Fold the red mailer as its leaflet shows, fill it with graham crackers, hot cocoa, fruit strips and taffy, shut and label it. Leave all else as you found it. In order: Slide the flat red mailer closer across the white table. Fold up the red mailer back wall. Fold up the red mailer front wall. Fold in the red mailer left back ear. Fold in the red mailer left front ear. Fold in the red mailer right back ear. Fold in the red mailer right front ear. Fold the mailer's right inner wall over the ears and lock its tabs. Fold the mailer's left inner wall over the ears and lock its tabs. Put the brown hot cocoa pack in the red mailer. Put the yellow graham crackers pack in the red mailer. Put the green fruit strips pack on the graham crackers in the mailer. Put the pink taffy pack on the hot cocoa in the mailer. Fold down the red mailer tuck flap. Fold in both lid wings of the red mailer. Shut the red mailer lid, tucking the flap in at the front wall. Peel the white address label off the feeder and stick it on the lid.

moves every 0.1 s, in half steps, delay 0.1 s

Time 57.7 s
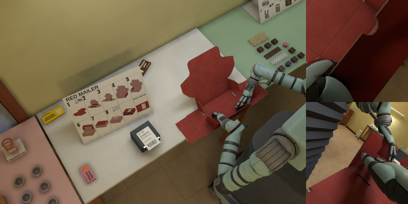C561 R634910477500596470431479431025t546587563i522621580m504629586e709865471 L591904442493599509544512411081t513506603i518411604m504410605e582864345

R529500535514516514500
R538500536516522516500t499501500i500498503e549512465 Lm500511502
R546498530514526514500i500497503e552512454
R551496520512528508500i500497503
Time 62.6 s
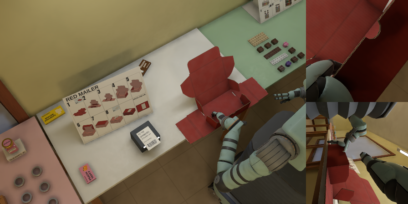C561 R675893479426557536433441455025t547587563i523621581m504629586e748859412 L591903442498600503545504411081t513506603i518411604m503410605e582864348

Rt518460525i497481517m500485512 Lm500512503
Rt500437536i496474519m500473516
Rt464424533i497481512m500470514
Rt451439519i498485508
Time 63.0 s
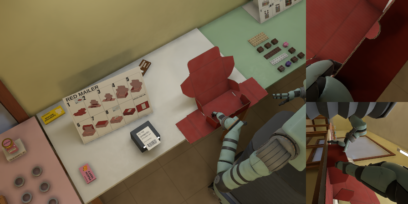C561 R675893479426557536433441455051t561540593i519599600m504608600e748859412 L591903442498600503545504411081t513506603i518411604m503410605e582864348

Rt464463504i499493503m500487503
Rt484482497
Rt491493498
hold
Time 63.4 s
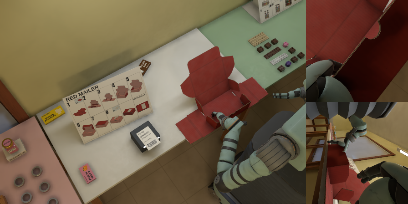C561 R675893479426557536433441455081t518491604i518589604m504590605e748859412 L591903442497600503545504411081t513506603i518411604m503410605e582864348

R497524500502506506500t496506501i500495501m500494500e492504499
R497568500510514515500t499512501i500489501m500489500e479512499
R496596501515518518500t500512501i500487501m500488500e460524505
R494600502515518518500t500506500i500495500m500498500e441534513 Lm500513502
